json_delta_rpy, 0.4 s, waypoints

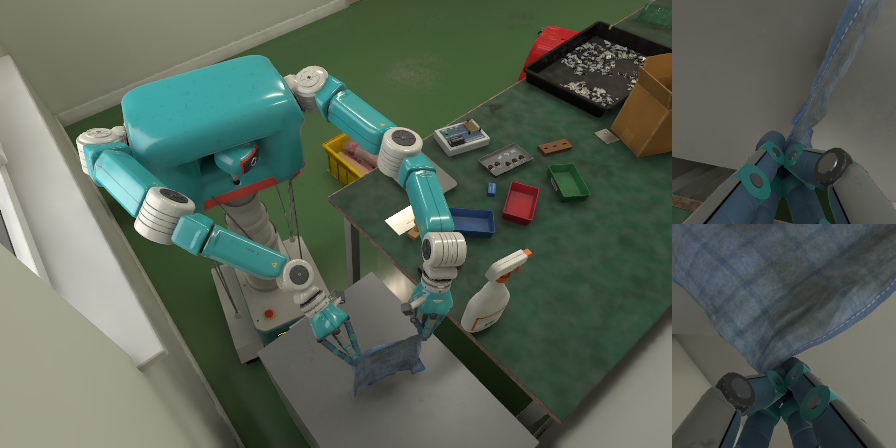R 688 83 861, 79 26 -56, 58 1 81, 0, tips 0 -2 123, 6 0 128, 0 4 127, -7 0 128. L 704 248 860, 31 -28 -91, -48 -87 10, 0, tips 0 3 124, 8 0 128, 0 -6 128, -5 0 127. Camera 1002 -49 1756, -58 22 -79, 41 91 -5

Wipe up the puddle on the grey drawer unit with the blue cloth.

{"right": {"position": {"x": -11.1, "y": -12.0, "z": -19.9}, "rotation": {"roll": -0.2, "pitch": 0.5, "yaw": 0.0}, "thumb": {"thumb_x": 0.0, "thumb_y": 28.2, "thumb_z": -24.0}, "index": {"index_x": -46.8, "index_y": 0.0, "index_z": -44.9}, "middle": {"middle_x": 0.0, "middle_y": -47.1, "middle_z": -43.7}, "ring": {"ring_x": 47.3, "ring_y": 0.0, "ring_z": -45.5}}, "left": {"position": {"x": -12.1, "y": -10.9, "z": -26.8}, "rotation": {"roll": -0.2, "pitch": -0.6, "yaw": 0.1}, "thumb": {"thumb_x": 0.0, "thumb_y": -30.0, "thumb_z": -25.1}, "index": {"index_x": -51.6, "index_y": 0.0, "index_z": -45.9}, "middle": {"middle_x": 0.0, "middle_y": 48.5, "middle_z": -44.6}, "ring": {"ring_x": 47.5, "ring_y": 0.0, "ring_z": -43.9}}}
